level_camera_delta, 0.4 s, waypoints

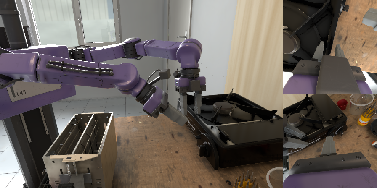R 112 266 457, 78 61 -15, -18 0 -98, 0. L 169 288 560, 3 98 -21, -99 0 -15, 40. Camera 369, -1 36 93, 100 4 0

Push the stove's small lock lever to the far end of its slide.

R500500500 L500501502500501500460
